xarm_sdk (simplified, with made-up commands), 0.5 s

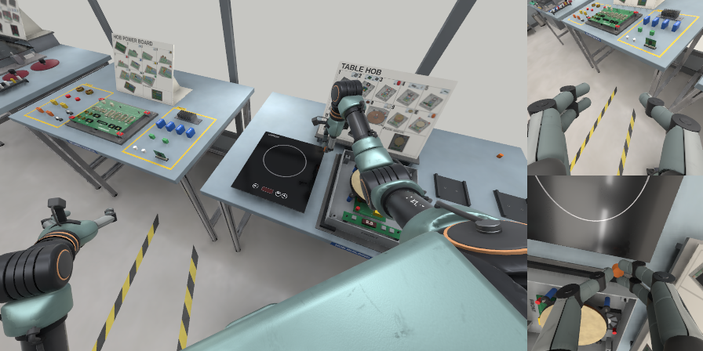R 571 -482 963, 0 0 -100, 86 -50 0, 4, tips 0 -10 145, 12 12 146, -12 9 146. L 510 294 1064, 80 13 -59, -2 -97 -24, 69, tips 0 43 146, 12 -43 147, -12 -43 146. Base. Head -22 52. Camera 123 -29 1537, 57 -23 -79, -37 -93 0
right.set_servo_cartesian([570.7, -481.9, 962.9, -179.9, -0.2, 59.8])
right.set_gripper_position(24)
right.move_thumb(0.0, -10.1, 144.8)
right.move_index(11.5, 12.4, 146.3)
right.move_middle(-11.5, 8.9, 145.7)
left.set_servo_cartesian([510.3, 293.6, 1064.2, -157.9, -50.5, -18.8])
left.set_gripper_position(467)
left.move_thumb(0.0, 43.5, 145.8)
left.move_index(11.5, -43.2, 146.6)
left.move_middle(-11.5, -42.7, 146.5)
base.move(0.0, 0.0, 0.0)
head.move(-22.0, 52.0)

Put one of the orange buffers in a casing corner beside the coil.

right.set_servo_cartesian([561.4, -507.1, 963.1, -179.8, -0.1, 20.7])
right.set_gripper_position(0)
right.move_thumb(0.0, -1.8, 141.2)
right.move_index(11.5, 3.0, 142.5)
right.move_middle(-11.5, 5.6, 144.1)
left.set_servo_cartesian([510.1, 293.8, 1064.2, -157.9, -50.5, -18.8])
left.set_gripper_position(471)
left.move_thumb(0.0, 43.7, 145.8)
left.move_index(11.5, -43.8, 146.6)
left.move_middle(-11.5, -43.0, 146.5)
base.move(0.0, 0.1, 0.0)
